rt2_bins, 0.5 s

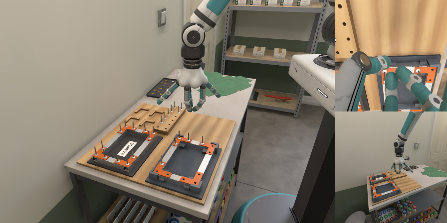R 526 0 135, 0 0 -100, -20 98 1, 12, tips 0 -14 147, 112 -37 130, 9 11 147, -8 12 147, -111 -36 131. Base. Camera 576 779 560, 4 -87 -50, -100 -3 -3

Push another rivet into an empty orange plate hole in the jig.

0 157 41 123 128 126 145 235 128 128 128 128 128 128 128 128 128 128 128 128 128 128 128 128 128 128
